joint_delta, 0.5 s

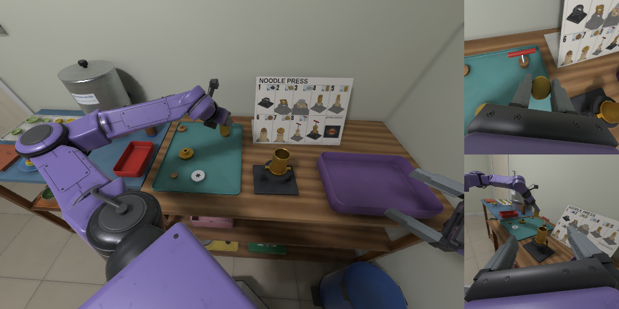R joints 138 53 32 112 53 -57 56, 481 -80 293, 6 100 -7, 94 -3 35, 94. L joints 79 103 107 128 44 73 28, 486 450 198, 66 18 -73, 26 -97 0, 37. Torso joints 656. Base. Camera 108 54 611, 49 46 -74, 69 -73 0

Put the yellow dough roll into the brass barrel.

L574371527518708488246499 B500500500
